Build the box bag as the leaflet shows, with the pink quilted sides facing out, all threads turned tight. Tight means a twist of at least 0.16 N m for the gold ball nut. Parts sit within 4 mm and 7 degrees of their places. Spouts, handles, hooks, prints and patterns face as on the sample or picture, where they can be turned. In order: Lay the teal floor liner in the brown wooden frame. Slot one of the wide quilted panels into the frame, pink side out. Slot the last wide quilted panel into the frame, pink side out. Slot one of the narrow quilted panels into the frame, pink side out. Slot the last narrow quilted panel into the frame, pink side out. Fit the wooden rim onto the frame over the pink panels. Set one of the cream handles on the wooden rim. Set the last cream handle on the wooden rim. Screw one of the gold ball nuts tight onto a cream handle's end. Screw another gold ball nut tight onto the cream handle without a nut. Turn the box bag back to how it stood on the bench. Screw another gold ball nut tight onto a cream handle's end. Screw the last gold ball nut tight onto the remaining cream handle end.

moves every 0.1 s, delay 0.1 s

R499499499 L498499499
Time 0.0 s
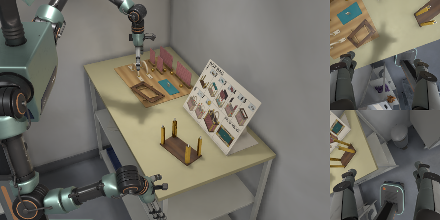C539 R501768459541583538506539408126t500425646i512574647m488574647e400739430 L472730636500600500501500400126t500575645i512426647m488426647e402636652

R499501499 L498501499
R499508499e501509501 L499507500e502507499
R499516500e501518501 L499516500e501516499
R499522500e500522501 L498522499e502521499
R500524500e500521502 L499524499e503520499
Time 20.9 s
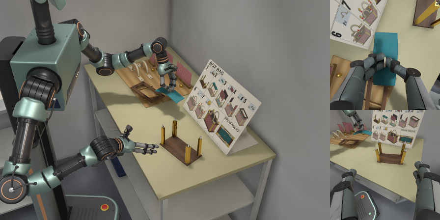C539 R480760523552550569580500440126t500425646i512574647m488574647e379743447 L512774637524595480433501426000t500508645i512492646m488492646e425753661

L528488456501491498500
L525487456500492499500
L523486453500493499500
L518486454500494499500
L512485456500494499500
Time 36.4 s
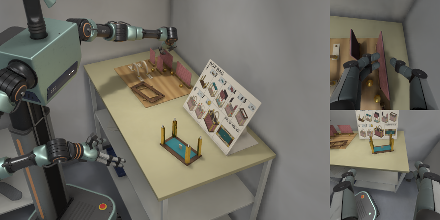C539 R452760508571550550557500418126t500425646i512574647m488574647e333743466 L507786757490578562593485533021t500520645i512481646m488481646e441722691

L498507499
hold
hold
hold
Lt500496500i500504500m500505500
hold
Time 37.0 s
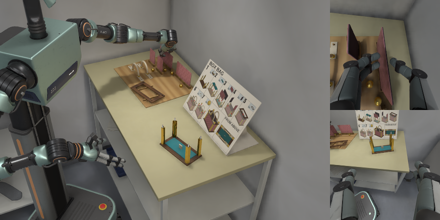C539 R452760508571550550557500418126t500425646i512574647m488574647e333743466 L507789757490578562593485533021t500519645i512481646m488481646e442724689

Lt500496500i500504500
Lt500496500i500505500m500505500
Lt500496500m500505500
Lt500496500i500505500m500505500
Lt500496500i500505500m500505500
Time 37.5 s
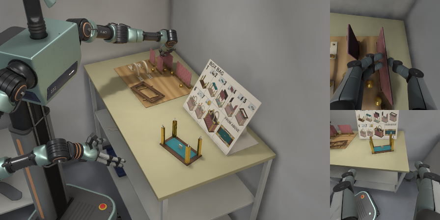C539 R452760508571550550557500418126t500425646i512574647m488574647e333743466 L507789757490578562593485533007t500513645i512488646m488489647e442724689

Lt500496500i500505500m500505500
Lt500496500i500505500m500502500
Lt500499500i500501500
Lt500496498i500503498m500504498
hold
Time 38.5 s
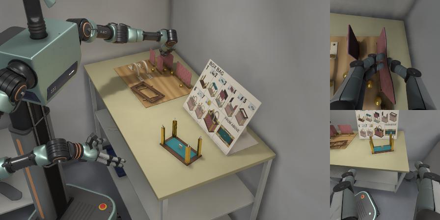C539 R452760508571550550557500418126t500425646i512574647m488574647e333743466 L507788757490578562593485533001t500510645i512491646m488492647e441724689

L500476500
L500475500
L500480500
L499488500
L499494500
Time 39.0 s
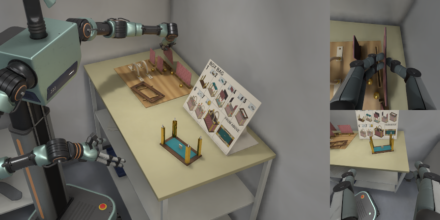C539 R452760508571550550557500418126t500425646i512574647m488574647e333743466 L507778757490578562593485533000t500509645i512491646m488492647e440718694

hold
hold
hold
L499496499500497500500
L500493497498493499500
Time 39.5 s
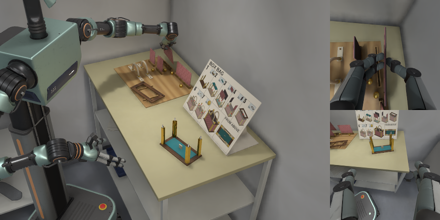C539 R452760508571550550557500418126t500425646i512574647m488574647e333743466 L507777757489578562593485535000t500509645i512491646m488492647e440718693

L503487493496486498500
L506480488493480496500
L508472479490477492500
L508465472490476489500
L506463466490475488500
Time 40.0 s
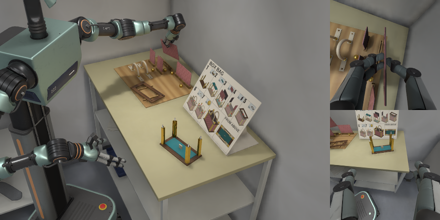C539 R452760508571550550557500418126t500425646i512574647m488574647e333743466 L511768750480586547576484563000t500509645i512491646m488492647e450716688

L503465462490475488500
L499471457491475489500
L494479454492473491500
L487490452493472495500
L482500453493472499500
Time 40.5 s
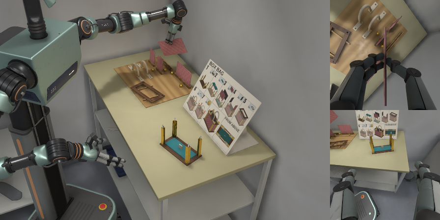C539 R452760508571550550557500418126t500425646i512574647m488574647e333743466 L511754728481596523534485593000t500509645i512492646m488492647e447709693

L477510454492473503500
L475517457492475506500
L473522459492476509500
L473525461491477510500
L473526461490478511500
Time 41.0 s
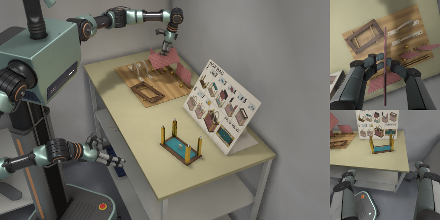C539 R452760508571550550557500418126t500425646i512574647m488574647e333743466 L499761704467594499489497599000t500509645i512492646m488492647e440705698

L475524460490478511500
L480521456490478510500
L486515454491479509500
L493505451493479507500
L501495450497479506500
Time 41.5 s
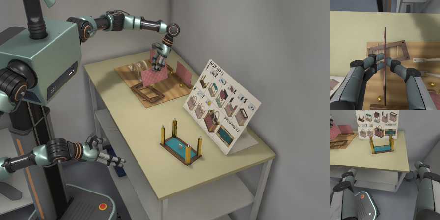C539 R452760508571550550557500418126t500425646i512574647m488574647e333743466 L489772681457584468451507587000t500509645i512492646m488492647e436709699

L508486451500481504500
L513480454502483502500
L515477460503485502500
L514479466503488501500
L510484476503491501500
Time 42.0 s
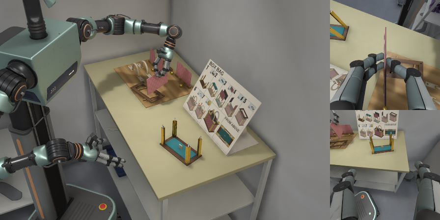C539 R452760507571550550557500418126t500425646i512574647m488574647e333743466 L496763655465583457425502566000t500509645i512492646m488492647e439716695

L506489485502494501500
hold
L499498498
hold
hold
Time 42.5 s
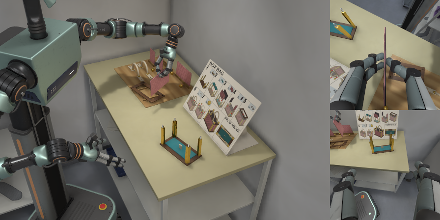C539 R452760508571550550557500418126t500425646i512574647m488574647e333743466 L498760651466584457421500562000t500509645i512492646m488492647e441719693

hold
hold
L499500500
L499500501
hold
L499499500
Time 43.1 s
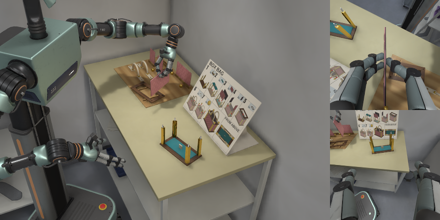C539 R452760507571550550557500418126t500425646i512574647m488574647e333743466 L498761651466584457421500562000t500509645i512492646m488492647e441719693

hold
hold
B503497501
B512488505
B524477509
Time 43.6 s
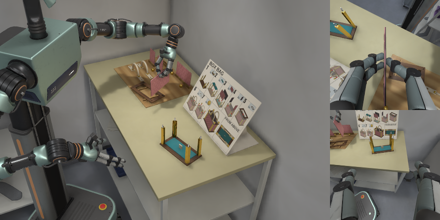C539 R452759507571550550557500418126t500425646i512574647m488574647e333743466 L498761651466584457421500562000t500509645i512492646m488492647e441719692

L501499494501500500500 B532469512
B535466513
B533468513
B524478510
B512490505
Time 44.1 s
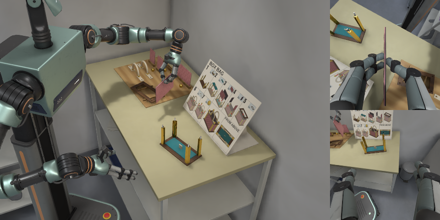C539 R467761488568550553561501421126t500425646i512574647m488574647e350743442 L507761633468584456419499558000t500509645i512492646m488492647e446719673

hold
hold
hold
hold
hold
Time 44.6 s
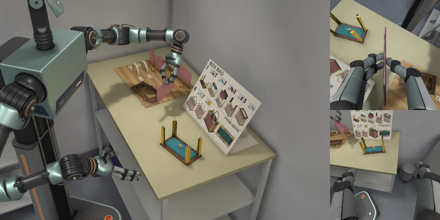C539 R467759490568550553562500421126t500425646i512574647m488574647e350742441 L506761636469584455418500558000t500509645i512492646m488492647e446718674

hold
hold
hold
hold
L500496495500497500500
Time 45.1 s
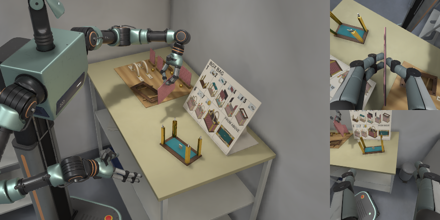C539 R468760489568550553561500421126t500425646i512574647m488574647e351743441 L507761634468584456418500558000t500509645i512492646m488492647e447719673

L503493486500494500500
L507487475500489500500
L510482466500483500500
L512480458499479500500
L513480453499476500500
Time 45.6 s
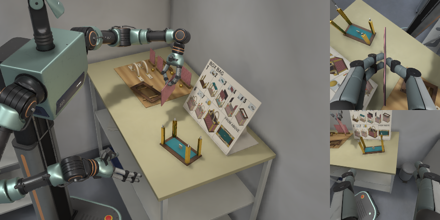C539 R468760489568550553561500421126t500425646i512574647m488574647e351743442 L510756625476584451410499544000t500509645i512492646m488492647e448719672

L514483450500473499500
L515487449500471499500
L514494449500471499500
L513499447500470498500
L511503449500470498500
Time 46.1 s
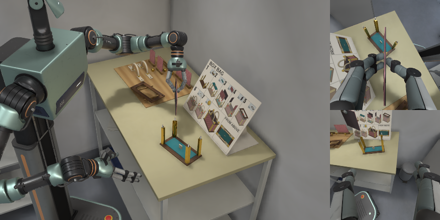C539 R468760489568550553561500421126t500425646i512574647m488574647e351743442 L519749596506584446400501491000t500509645i512491646m488492647e453735659

L509505453500471498500
L509505456500472497500
L508505460500474497500
L506504469500480498500
L503502479500486499500
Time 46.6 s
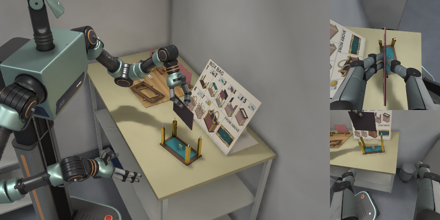C539 R468760489568550553561500421126t500425646i512574647m488574647e351743442 L525752572534583456417504444000t500509645i512491646m488492647e452756623

L502501490500492499500
hold
hold
L499499502
hold
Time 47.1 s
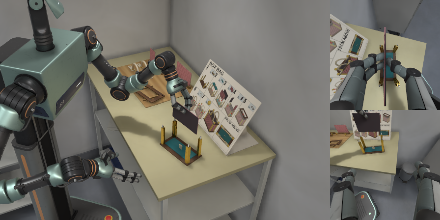C539 R468760489568550553561500421126t500425646i512574647m488574647e351743442 L527753568539583460423505436000t500509645i512491646m488492647e451759616

hold
L502501503
L505504507500500501500
L509507511
L510508512501500501500
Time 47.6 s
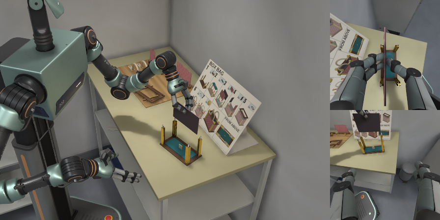C539 R468760489568550553561500421126t500425646i512574647m488574647e351743442 L528754570538583460423505437000t500509645i512491646m488492647e452757620

L507509508
L502510502
L499509499
L499507499
L499504501
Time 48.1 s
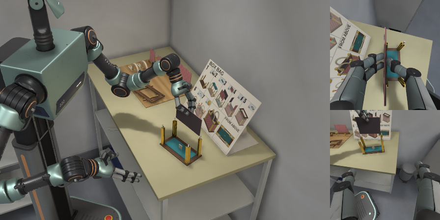C539 R468760489568550553561500421126t500425646i512574647m488574647e351743442 L531759572537584461423505437000t500509645i512491646m488492647e451758621

hold
hold
hold
L499499500
hold
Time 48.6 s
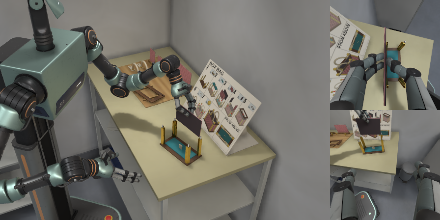C539 R468760489568550553562500421126t500425646i512574647m488574647e351743442 L531760572537584461423505437000t500509645i512491646m488492647e450758621

L499500500
L500502501
L500504501
L499505501
L499505500
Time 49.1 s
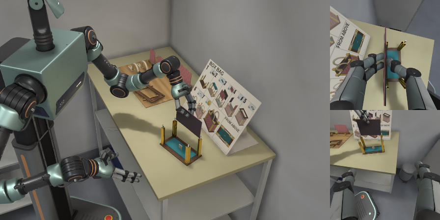C539 R468760489568550553561500421126t500425646i512574647m488574647e351743442 L531762572537584461423505437000t500509645i512491646m488492647e450758621

L500503499
L500503498
L500504499
L499505500
L499505501
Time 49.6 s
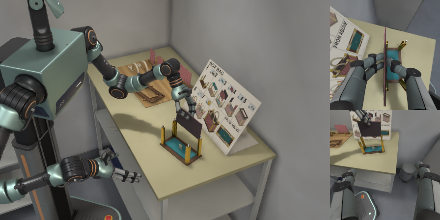C539 R468760489568550553561500421126t500425646i512574647m488574647e351743442 L532765571537584461423505437000t500509645i512491646m488492647e448759620

L499503501
hold
hold
L498503501498500499500
L497507503496500497500
L496510504495500497500
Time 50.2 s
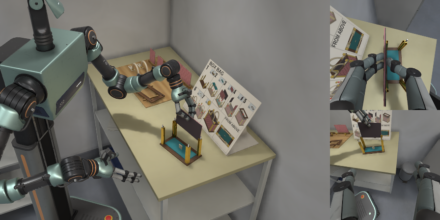C539 R468760489568550553562500421126t500425646i512574647m488574647e351743442 L531767571538583459423504437000t500509645i512491647m488493647e445760623

L496513505494499497500
L497518503
L498525501
L499529500
L499529500
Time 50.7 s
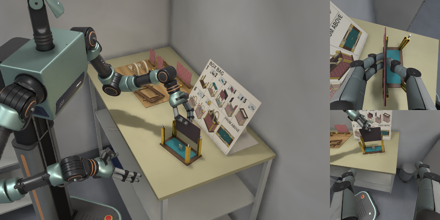C539 R468760489568550553562500421126t500425646i512574647m488574647e351743442 L530776573541579455424503436000t500509645i512491647m488493647e439761627

L499523500500500499500
L499517501
L499512501
L499508500
L499504500
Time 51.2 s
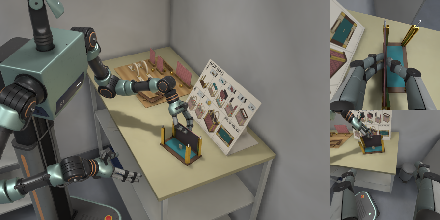C539 R468760489568550553561500421126t500425646i512574647m488574647e351743442 L530787573542579454423504436000t500509645i512491647m488493647e434763626

hold
hold
Lt500498499i500502499m500502499
Lt500499500i500501500m500501500
Lt500502500i500498500m500498500
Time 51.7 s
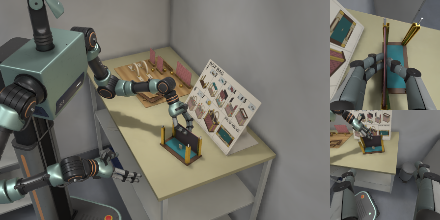C539 R468760489568550553561500421126t500425646i512574647m488574647e351743442 L530788573542579455424504436001t500509645i512491647m488492647e434763626

Lt500503500i500497500m500497500
Lt500504500i500496500m500496500
Lt500508500i500492500m500491500
hold
hold
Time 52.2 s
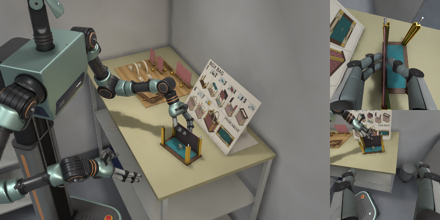C539 R468760489568550553561500421126t500425646i512574647m488574647e351743442 L530789573542579455424503436013t500516645i512485647m488486647e434763626

Li500498500
hold
L499496500
L499492500
L500484501
L500477501
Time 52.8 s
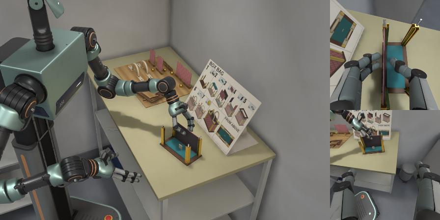C539 R468760489568550553562500421126t500425646i512574647m488574647e351743442 L530787572542579455424504436020t500519645i512482647m488482647e434763626

L499476501
L499481501
L499488501
hold
L499498500
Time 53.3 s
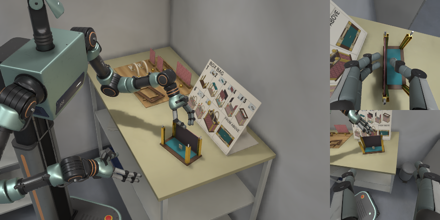C539 R468760489568550553561500421126t500425646i512574647m488574647e351743442 L530777573542579455424504436020t500519645i512482647m488482647e438762628

hold
hold
L499498507500501501500t500501500i500499500m500499500
L499496516499503501500
L499493530498505501500
L499493542498507502500
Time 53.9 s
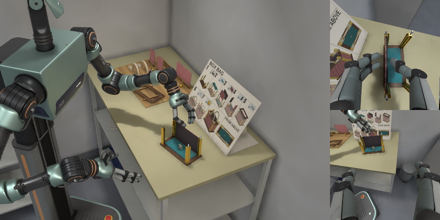C539 R468760488568550554562501421126t500425646i512574647m488574647e351743442 L530777575540579454422503437021t500519645i512482647m488482647e439760632

L496496552498508502500
L493501555497509502500
L489508554497509503500
L486514551498509503500
L484520549499508502500
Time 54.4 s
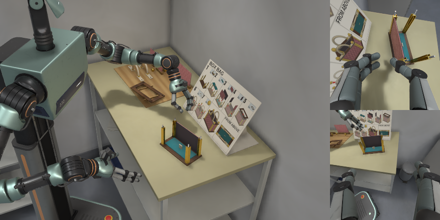C539 R468760489568550553562500421126t500425646i512574647m488574647e351743442 L528777602529578445414497449021t500520645i512481647m488481647e438736666

L482523548498507502500
L481524547498506502500
L481522546499506501500
L482519548499505501500
L484516551499504501500
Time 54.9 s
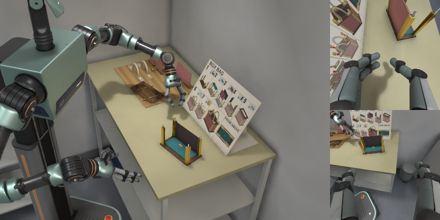C539 R468760489568550553562500421126t500425646i512574647m488574647e351743442 L519789627519578440408493461021t500520645i512481647m488481647e434717679

L490510553
L496504555500501499500
L505497554501499497500
L514491550502497495500
L524486542503495494500
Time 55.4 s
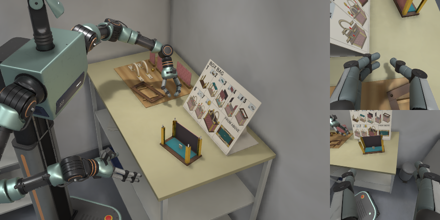C539 R468760489568550553562500421126t500425646i512574647m488574647e351743442 L517793659520577439407494463021t500520645i512481647m488481647e435714680

L534482536504493494500
L541480529505491493500
L544480523505491492500
L544481518505491492500
L540483513505492494500
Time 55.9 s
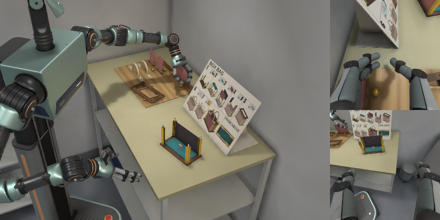C539 R468760489568550553561500421126t500425646i512574647m488574647e351743442 L535785675535577447413507452021t500520645i512481647m488481647e444720674

L529487508504494495500
L518491505503496497500
L507495503502498498500
L501497500501499499500
L499499499
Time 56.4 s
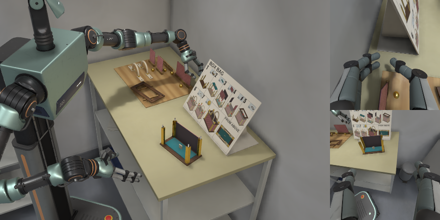C539 R468760489568550553561500421126t500425646i512574647m488574647e351743442 L549779680546577455418516445021t500520645i512481647m488481647e453721668

hold
hold
hold
hold
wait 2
L499497499
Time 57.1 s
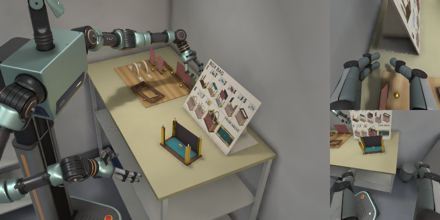C539 R468760489568550553561500421126t500425646i512574647m488574647e351743442 L549780680546577456419517444021t500520645i512481647m488481647e453722668

hold
hold
L498499500
B497503501
B490513505
B480525509
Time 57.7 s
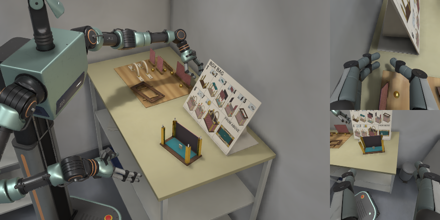C539 R468760490568550554562501421126t500425646i512574647m488574647e350743444 L548779682546577456419517444021t500520645i512481647m488481647e451721671

B472535513
B469538514
B471535513
B479525509
B490512505
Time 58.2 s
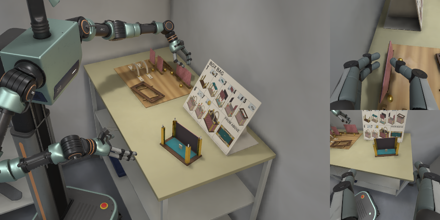C539 R460759518566550556565500424126t500425646i512574647m488574647e347742461 L532780712548577458421516440021t500520645i512481647m488481647e439721692

hold
hold
hold
hold
hold
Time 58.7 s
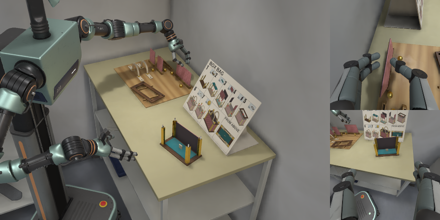C539 R461760516565550557566501424126t500425646i512574647m488574647e347742464 L532779711548577459422517440021t500520645i512481647m488481647e436721696

hold
hold
hold
R500500497
L499499499
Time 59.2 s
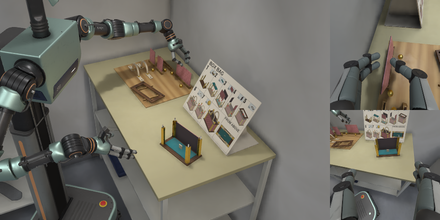C539 R461760518565550557566500425126t500425646i512574647m488574647e346743464 L532779713548577458422517440021t500520645i512481647m488481647e436721696

L499503500499500501500
L500508498498499504500
L500513495
R499500499 L499516496499500502500
L498516498
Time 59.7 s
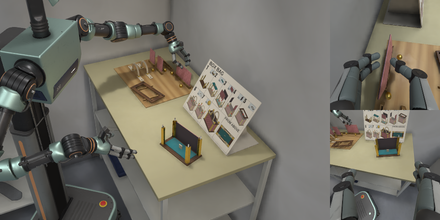C539 R461760518565550557566500425126t500425646i512574647m488574647e347743464 L532784712546578457422512439021t500520645i512481647m488481647e440723693

L498512499
L498507500
hold
hold
hold
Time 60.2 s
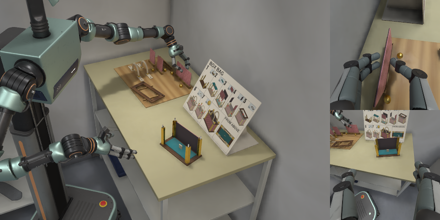C539 R461760518565550557566500425126t500425646i512574647m488574647e346743464 L532789712545578457421512439021t500520645i512481647m488481647e444723690

Lt500496500i500505500m500506500
hold
Lt500496500i500505500m500506500
Lt500496501i500506500m500506500
Lt500496501i500505500m500506500
Lt500495500i500506500m500506500
